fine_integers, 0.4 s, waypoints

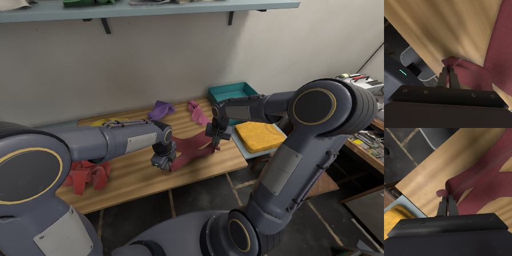R 416 -251 857, 1 1 -100, 50 86 1, 4. L 367 -2 856, 0 0 -100, 77 -64 0, 6. Base. Camera 49 -23 1422, 65 -19 -73, -28 -96 0
41594,-25123,85689,8188,30269,127,366,36740,-201,85584,-28403,-13340,39,593,0,0,0

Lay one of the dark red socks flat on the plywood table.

42625,-24925,90319,15158,27470,116,27,40135,-216,90286,-25835,-17868,8,718,5,-15,0
